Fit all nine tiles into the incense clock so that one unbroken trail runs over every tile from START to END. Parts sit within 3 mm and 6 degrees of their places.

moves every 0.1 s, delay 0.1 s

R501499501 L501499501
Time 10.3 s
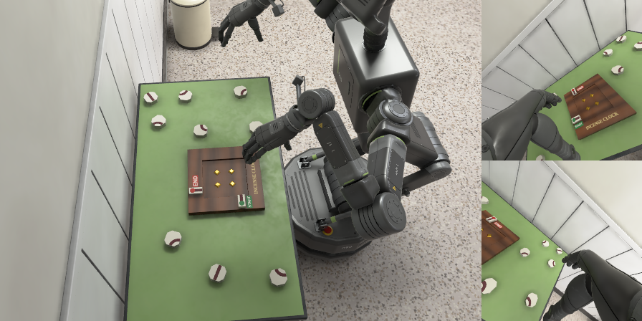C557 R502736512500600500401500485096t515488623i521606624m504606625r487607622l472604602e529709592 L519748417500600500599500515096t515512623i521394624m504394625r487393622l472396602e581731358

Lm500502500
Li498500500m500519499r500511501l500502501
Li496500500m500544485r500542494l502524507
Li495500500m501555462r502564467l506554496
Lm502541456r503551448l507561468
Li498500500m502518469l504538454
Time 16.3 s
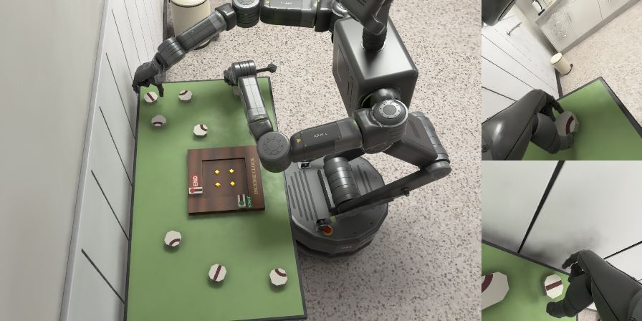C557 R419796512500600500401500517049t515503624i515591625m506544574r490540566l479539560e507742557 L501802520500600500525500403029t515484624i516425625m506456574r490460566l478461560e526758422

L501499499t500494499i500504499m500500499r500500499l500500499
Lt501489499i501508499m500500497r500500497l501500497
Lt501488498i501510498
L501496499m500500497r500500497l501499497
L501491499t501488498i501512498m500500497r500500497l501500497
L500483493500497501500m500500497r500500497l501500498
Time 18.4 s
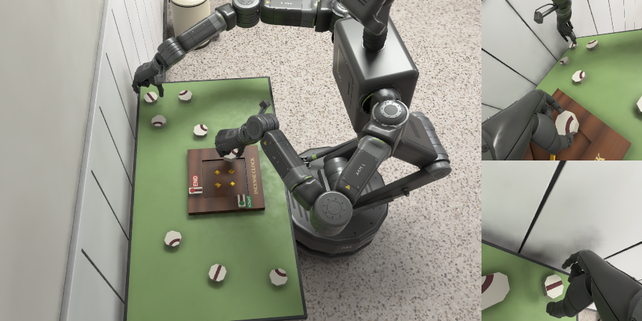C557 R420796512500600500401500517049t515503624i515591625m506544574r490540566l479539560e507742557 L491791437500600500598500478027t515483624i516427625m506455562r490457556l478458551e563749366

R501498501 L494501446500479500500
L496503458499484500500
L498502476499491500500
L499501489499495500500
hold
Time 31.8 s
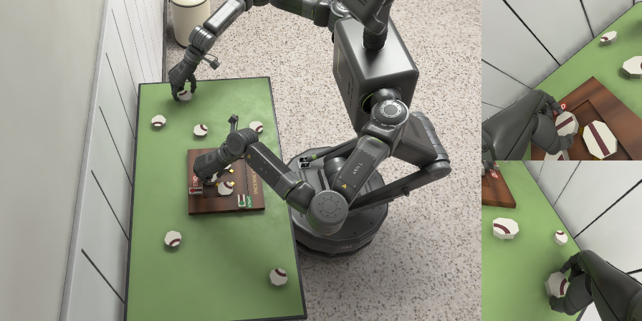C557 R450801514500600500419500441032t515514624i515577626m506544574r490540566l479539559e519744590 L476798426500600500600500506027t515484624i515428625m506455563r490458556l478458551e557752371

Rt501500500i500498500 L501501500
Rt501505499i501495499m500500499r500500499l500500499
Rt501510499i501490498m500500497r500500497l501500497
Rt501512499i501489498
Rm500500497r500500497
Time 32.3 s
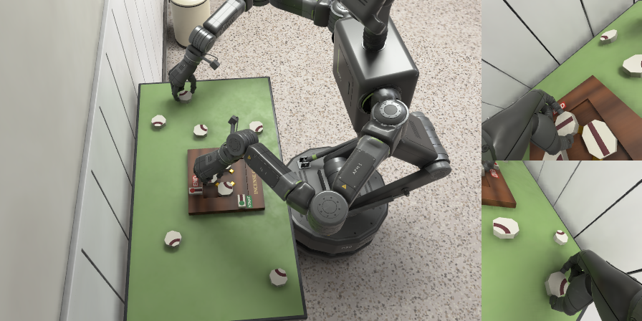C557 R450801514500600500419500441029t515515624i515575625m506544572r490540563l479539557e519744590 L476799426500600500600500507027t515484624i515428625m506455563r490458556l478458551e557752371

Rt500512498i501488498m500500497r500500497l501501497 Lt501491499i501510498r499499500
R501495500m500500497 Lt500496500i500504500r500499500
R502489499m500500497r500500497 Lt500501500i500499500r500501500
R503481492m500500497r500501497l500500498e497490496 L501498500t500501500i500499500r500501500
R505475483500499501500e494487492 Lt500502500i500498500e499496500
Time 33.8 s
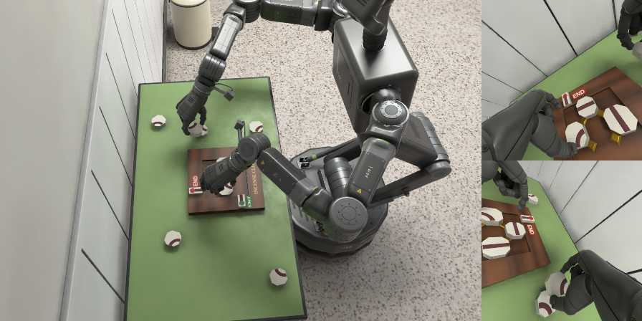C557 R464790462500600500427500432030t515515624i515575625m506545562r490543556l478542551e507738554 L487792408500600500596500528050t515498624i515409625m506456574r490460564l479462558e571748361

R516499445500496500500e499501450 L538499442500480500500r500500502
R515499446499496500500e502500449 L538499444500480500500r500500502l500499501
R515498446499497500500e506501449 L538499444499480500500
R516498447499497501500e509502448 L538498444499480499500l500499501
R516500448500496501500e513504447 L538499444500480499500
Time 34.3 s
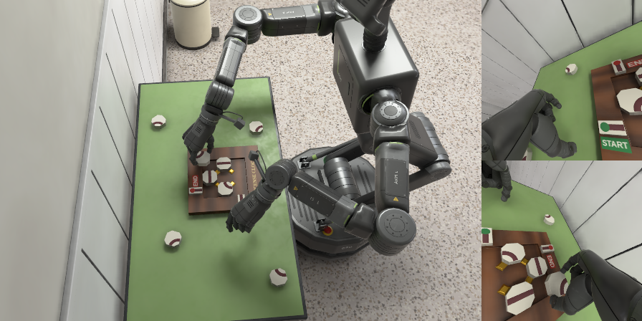C557 R472790433500600500431500428030t515515624i515575625m506545562r490543556l478542551e508738528 L507792378500600500580500560050t515497624i515409625m506456574r490460566l479461559e597744354

R515501449500496501500e517505447 L538499443500480500500
R512501458499497500500e517505456 L537501444500480500500
R509502470 L535503446500481500500
R505501485 L529506457499485499500
R503500495 L521507470499489499500
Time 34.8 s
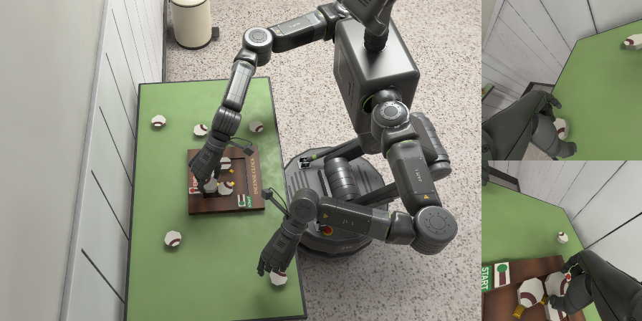C557 R477792414500600500434500425030t515515624i515575625m506545562r490543556l478542551e515740509 L524794350500600501556500583050t515497624i515409625m506456574r490460566l479461559e617740355

R500499500 L512505484499494500500
L505503493500497500500
L502501499
hold
hold
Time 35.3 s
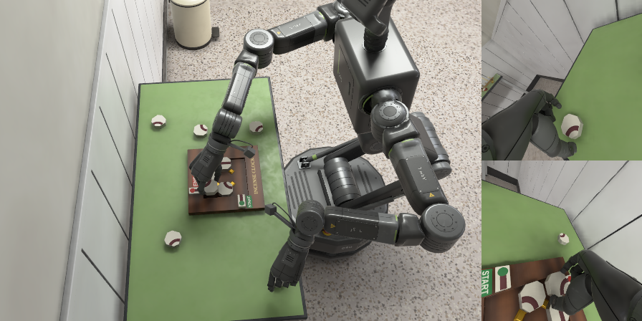C557 R477792414500600500434500425030t515515624i515575625m506545562r490543556l478542551e515741509 L527796345500600501551499586050t515497624i515409625m506456574r490460566l479461559e619739355

hold
hold
R501498502 L500498502
R501498503
L500498502
L501498502
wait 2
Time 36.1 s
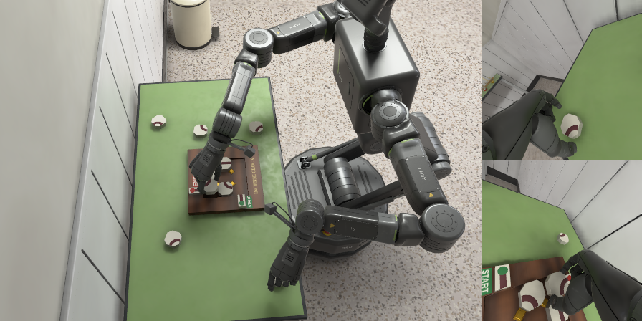C557 R477792414500600500434500425030t515515624i515575625m506545562r490543556l478542551e515741509 L527796345500600500551500586050t515497624i515409625m506456574r490460566l479461559e619739355

Lt500498500i500502500
R501500501500499500500 L500501501t500495500i500505500
R501503501 L500503501t500495500
R501504501 L500504501t500495500i500505500
R501504501 L501504501t500495500i500505500
R501504502 L501505501t500496500i500505500
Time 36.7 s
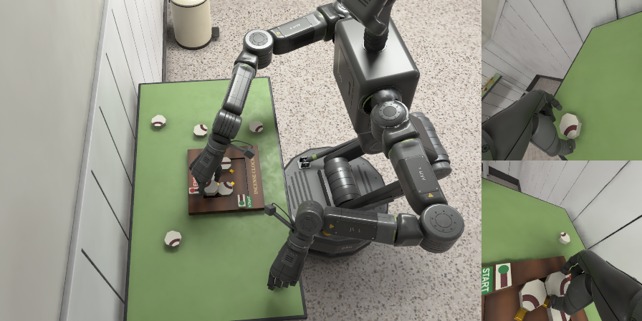C557 R477794414500600500435500424030t515515624i515575625m506545562r490543556l478542551e515742509 L527798345500600500551499586041t515492624i515415625m506456574r490460566l479461559e618740355

R501505502 L501505501t500496500i500505500
R501505501 L500504501t500496500i500505500
R501504501 L500504501i500505500
R501504501 L501504501t500496500i500505500
R501503501 L501502501t500496500i500505500
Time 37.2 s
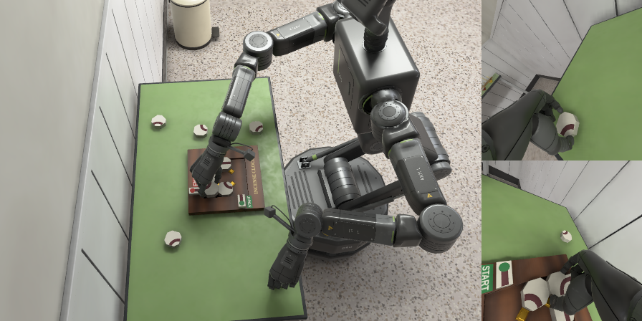C557 R477797414500600500435500424030t515515624i515575625m506545562r490543556l478542551e515744509 L527801345500600500551500586031t514486624i515423625m506456574r490460566l479461559e618740355

R501503501 L501501501t501499500i501502500
Lt501495499i501506499m500500499r500500499l500500499
R501501502 Lt501490499i501510498m500500497r500500497l501500497
Lt501488499i501511498
Lt501487499i501511499m500500497r500500497l501499497
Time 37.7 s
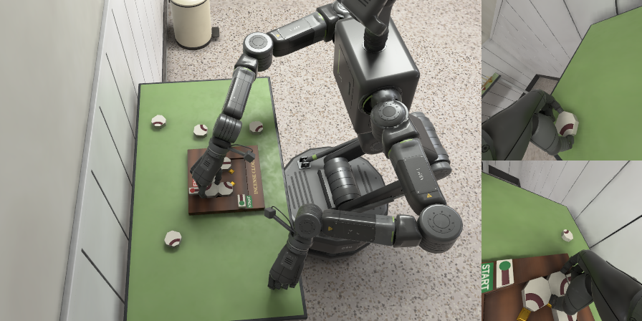C557 R477798414500600500435500424029t515515624i515575625m506545562r490543556l478542551e515744509 L527802345500600500551500586029t515485624i515425625m506456572r490460564l479461557e618740355

R501499501 Lm500500497r500500497l501499498
Li501512498m500500497r500500497l500500498
Rt500508499i501492499 L500498501m500500497r500500497l500500498
Rt500502500i500498500 L500493501
R501498501t500499500i500501500 L500486503500502500500m500500497r500499497l500499498
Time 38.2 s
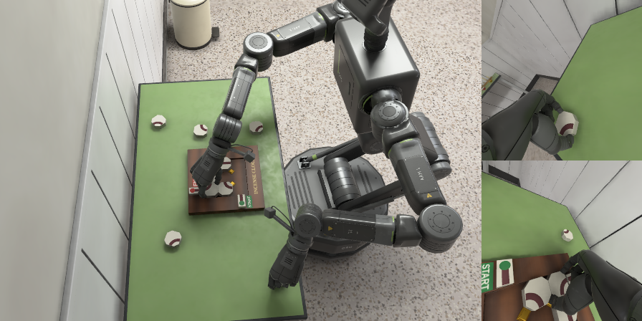C557 R477798414500600500435500424030t515515624i515575625m506545562r490543556l478542551e515744509 L527801345500600500551499586029t515485624i515425625m506456568r490460560l479460554e618740355

Rt500499500i500502500 L497478510499506500500
Rt500498500i500502500 L492474519499511500500m500500497l500499498
R500495502t500498500i500502500 L486477531500518500500m500500497r499499498
R500491502t500494500i500506500m500499502r500499502l500499501 L482483539500523500500
R500487502t500490500i500512500m500499506r500499504l501498503 L480490545500527501500
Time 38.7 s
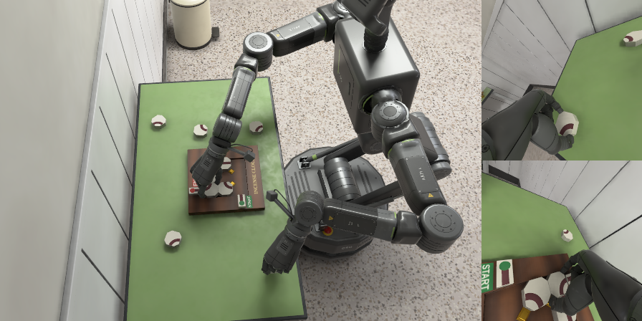C557 R477797414500600500435500424034t515512624i515578625m506545562r490543556l478542551e515744509 L523792354501600500566500575029t515485624i515425625m507456564r490459557l479459551e617740355

R499485503500501500500t500490500i500512500l501498506 L479495547500528501500
R495487511500503500500t500494500m500500506r500499506l500499504 L479498547500528500500t500488498m500499500r500498499l500499500
R488490521500507500500m500500506 L478498547500528500500
R478494535500512500500m500500505r500500503l500500502e489491523 L478499547501528500500
R471497544500516500500m500500504r500500502 L478498547501528500500e474503499
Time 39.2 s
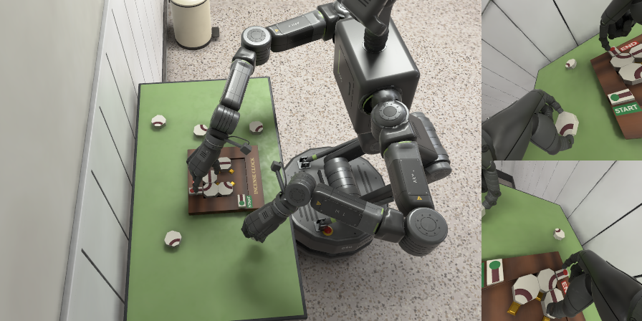C557 R473792420500600500430500429050t515502624i515591625m506544572r490541563l478540556e513741513 L512790377500600500594500534030t515485624i515425625m507455563r490457556l478458551e609742354

R468499550500518500500r500500502e489502532 L479498546500528501500e472503501
R467498552500519500500l501500501e491507531 L479497546500528501500e469504501
R466499552500520500500r500500502e492504529 L480500547500528500500e467506505
R466499552500520500500r500499501l500500501e494499526 L479498546500528500500
R466499553500519500500e495498525 L479498547500528500500
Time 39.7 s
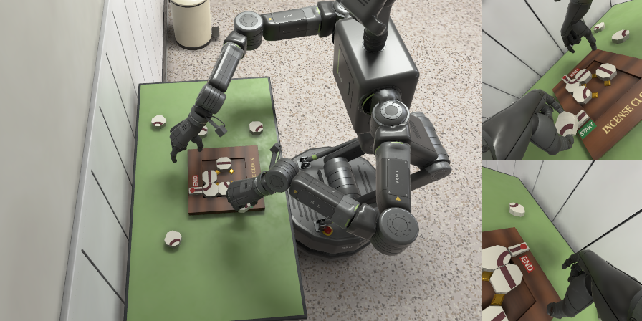C557 R454792447500600500409500459050t514502624i515591625m506544574r490541566l479540558e507740532 L500791403500600500598500480030t515485624i515425625m507455563r490457556l478458551e589745355

R466499553500519500500l500499501 L479498547501528500500
R467499552501519500500 L480500545501527501500
R467499551501519500500 L481501541500525501500
R468502549500518500500 L485502533500519501500
R470505546500517501500e499501509 L490502523500513500500
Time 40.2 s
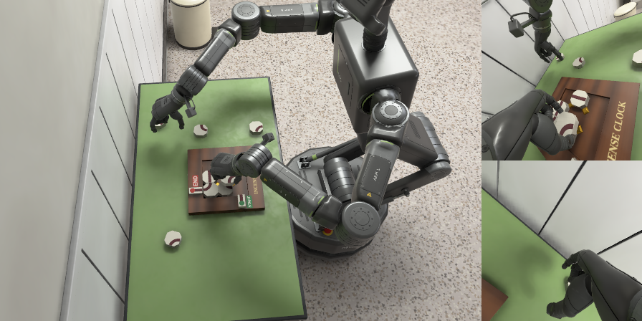C557 R437792474500600500400500491050t514502624i515591625m506544574r490540566l478539559e506741543 L489791425500600500580500439030t514485624i515425625m507455563r490457556l478458551e570748362

R477507537500514501500 L496502512500507500500
R484506526500510500500
R493505514500505500500
R498502506
R500500502
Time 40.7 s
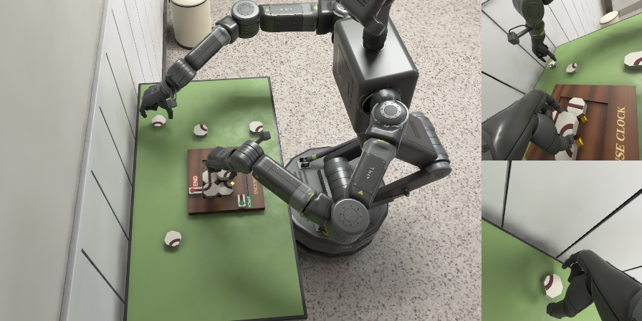C557 R429796485500600500400500506050t514502624i515591625m506544574r490540566l478539559e506742545 L488792427500600500576500435030t514485624i515425625m507455563r490457556l478458551e567749363

hold
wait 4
R502499500
hold
hold
Ri500499500
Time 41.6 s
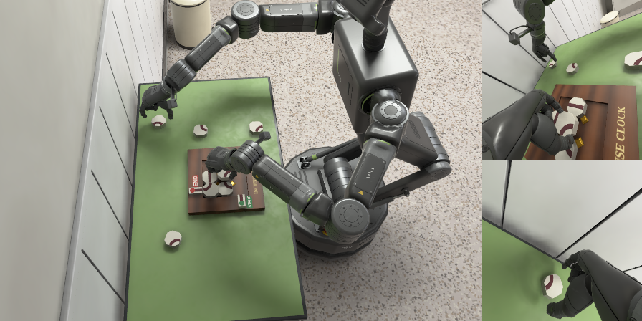C557 R429796485500600500400500506050t514502624i515591625m506544574r490540566l478539559e506742545 L488792427500600500576500435030t514485624i515425625m507455563r490457556l478458551e567749363

R500500501t500504500i500495500 L500500501
R500502501 L500502501
R500504501t500504500i500495500 L500504501
R501505501t500504500i500495500 L500504501
R501505501t500504500i500495500 L501504501
R501505501t500504500i500495500 L501504501
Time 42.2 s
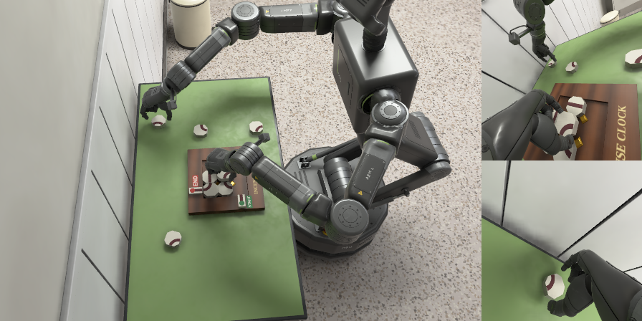C557 R429798485500600500400500506041t515507624i515584625m506544574r490540566l478539559e506743544 L488794427500600500576500435030t514485624i515425625m507455563r490457556l478458551e567750364

R501505501t500504500i500495500 L501505501
R501505501t500504500i500495500 L501505501
R501504501t500504500i500495500 L501504501
R501503501t500504500i500495500 L501503501
Rt501504500i500495500 L501503501
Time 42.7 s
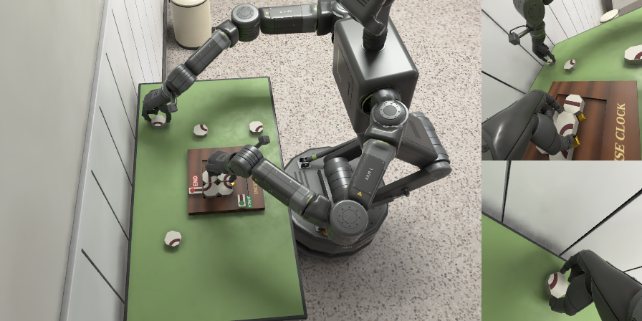C557 R429801485500600500400500506032t514513624i515576625m506544574r490540566l478539559e506745544 L488797427500600500576500435030t514485624i515425625m507455563r490457556l478458551e567751364

R501500501t501501500i500499500 L501502501
Rt501505499i501495499m500500499r500501499l501500499
Rt500510499i501490498m500500497r500500497l501500497 L500500501
Rt500511499i501489498
Rt500512499i501488498m500500497r500500497l501500497 L501499501
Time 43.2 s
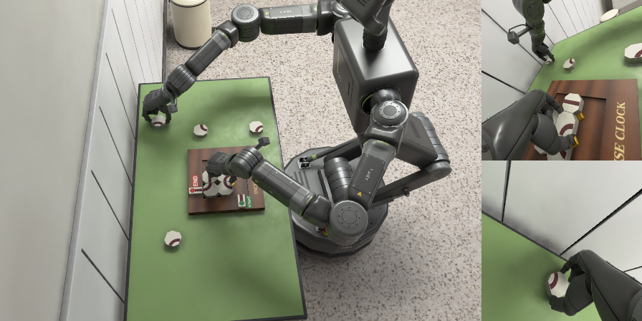C557 R429801485500600500400500506030t515514624i515574625m506544572r490540564l479539558e506745544 L488799427500600500576500435030t515485624i515426625m507455563r490457556l478458551e567751364

Rt501512499m500500497r500500497l501501497
Rm500500497r500500497
Rm500500497r500500497l500500498
Rm500500497r500500497l500500498
hold
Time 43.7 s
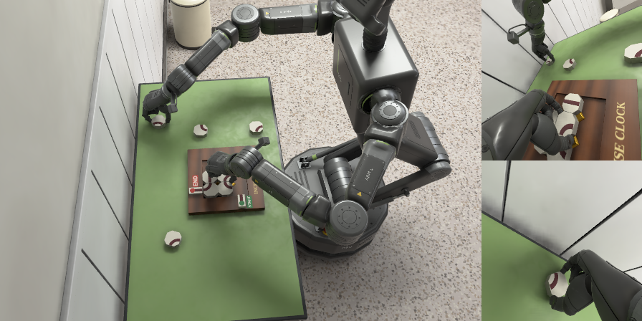C557 R429801485500600500400500506029t515514624i515574625m506544567r490540559l479540553e506745544 L488799427500600500576500435030t514485624i515426625m507455563r490457556l478458551e567751364

Rm500500497r500501498l500501498 L501499500
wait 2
Rm500501498r499501499l500501499
Lt501490499i501509499
R501494501 Lt500496500i500503500
R502488500r500501499l500501500 Lt500501500i500499500
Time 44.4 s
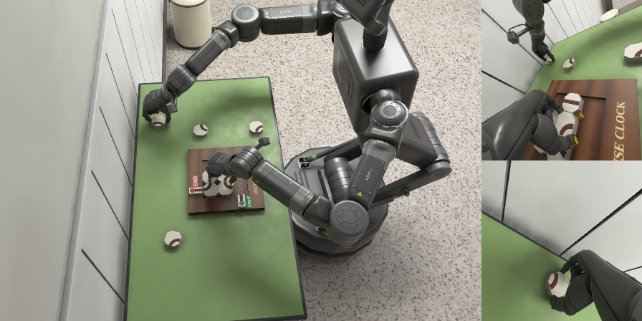C557 R429801485500600500400500506030t515514624i515574625m506545563r490541557l478541551e506745544 L488799427500600500576500435030t515485624i515425625m507455563r490457556l478458551e568751364

R506480495500497500500 Lt500501500i500499500
R512475489500493500500 L501498501t500502500i500498500
R521476481500489500500e500486503 L501496501t500502500i500498500
R528481474500485500500 L501492501t500505500i500494500m500500501r500501501l500500501
R533489469500482500500 L501488501t500510500i500489500m500501505r500502504l501502503
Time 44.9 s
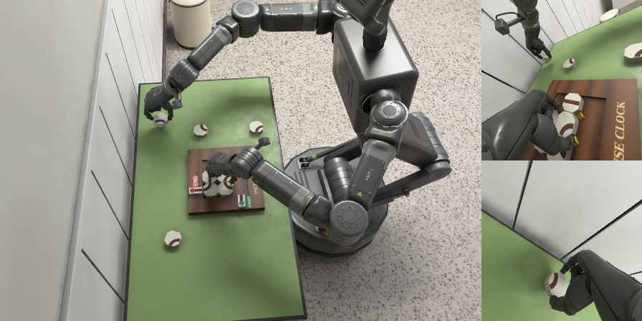C557 R435792479500600500400500495030t515514624i515574625m506545563r490542556l478542551e506739546 L488798427500600500576500435034t515488624i515422626m507455563r490457556l478458551e568751364

R534496468500481500500 L500485500500499500500t500510500i500488500m500502507r500501503l501503504
R535498467500481500500 L494486493500494500500t500506500m500501508r500502506l500501504
R535498466500481500500e500500493 L487489483500488500500m500500506r500500504l500501502e500492499
R535499466500481500500e500499491 L478494469500479500500r500500504l500500502
R534499467499481499500e500500490 L471496457500471500500m500500502r500500502
